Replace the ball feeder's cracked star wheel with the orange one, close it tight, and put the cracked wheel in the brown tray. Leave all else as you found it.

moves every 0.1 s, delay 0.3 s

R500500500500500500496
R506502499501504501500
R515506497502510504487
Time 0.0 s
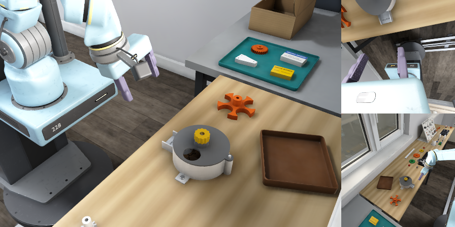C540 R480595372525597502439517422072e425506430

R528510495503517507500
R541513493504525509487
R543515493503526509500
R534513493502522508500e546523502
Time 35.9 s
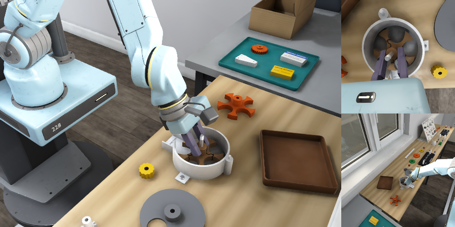C540 R514625363543585470442500419023e458523426

R499470500
R499467500
R502469499
R518477498500499500500
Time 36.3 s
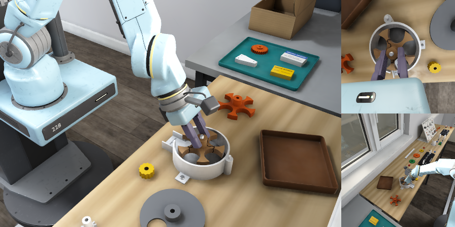C540 R514619363543585470442500418023e457521430

R536486497500497500500
R546495497500496500500
R547498497499496500500
R548500497499496500500
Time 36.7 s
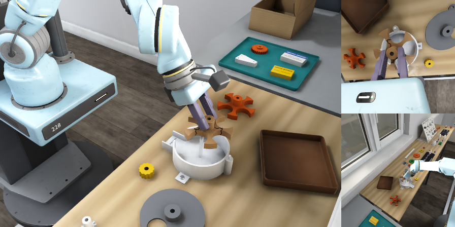C540 R519605362544585470443500418023e456520436

R549501497500496499500
R546505496500497499500
R545511496500497500500
R539520497500497500500
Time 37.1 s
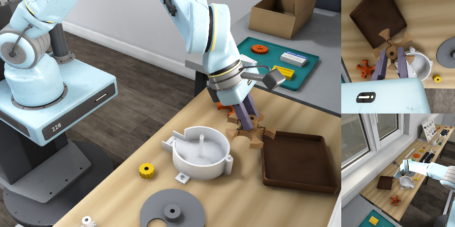C540 R540604361544585473448500415023e469530436

R532527497500497499500
R519526498
R507519499
R501510499
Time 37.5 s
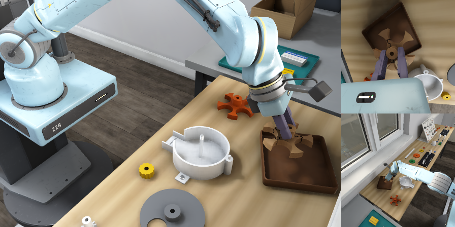C540 R559611359545585475452500412023e480544431

hold
hold
hold
R501506500
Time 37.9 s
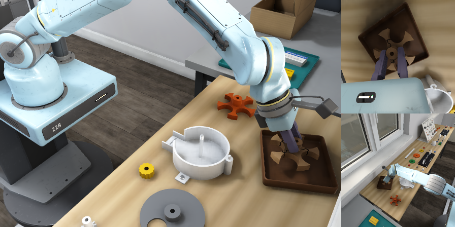C540 R562618359546585475453500412023e484551429

R502512501
R503515501
R502514500
R501510500
